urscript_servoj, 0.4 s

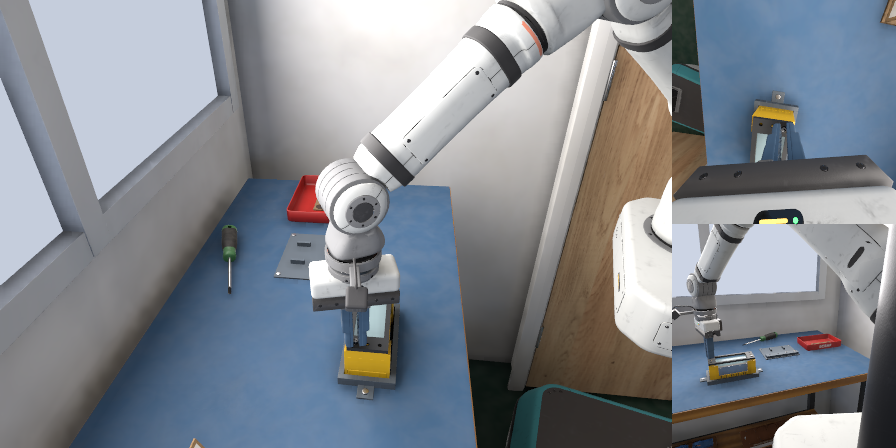R joints -43 45 85 0 50 -78, 510 417 883, 0 -1 -100, 86 51 -1, 7. Torso joints 493. Camera 318 852 1371, 38 -76 -54, -90 -43 -3
servoj([-0.7478, 0.7887, 1.4920, -0.0032, 0.8696, -1.3616])
rq_move(238)
set_torso([0.493])

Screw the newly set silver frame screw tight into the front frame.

servoj([-0.7487, 0.7888, 1.4925, -0.0070, 0.8684, -0.3435])
rq_move(255)
